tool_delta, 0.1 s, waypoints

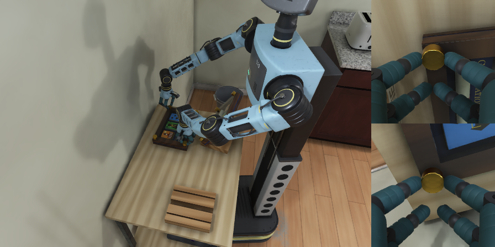R -137 1027 1128, -4 100 2, -54 0 -84, 21, tips 18 -19 131, 19 18 131, -19 12 130, -19 -11 130. L -18 1027 843, 2 100 4, -92 0 39, 20, tips 19 18 131, 19 -18 131, -19 -8 128, -19 8 128. Base. Camera 1089, -2 73 68, 100 2 0

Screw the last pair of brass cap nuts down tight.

R507487499505500600484t500504499i500496498m500501500r500498500 L507486500505500599485t500492497i500512496m500501499r500499499 B500500500
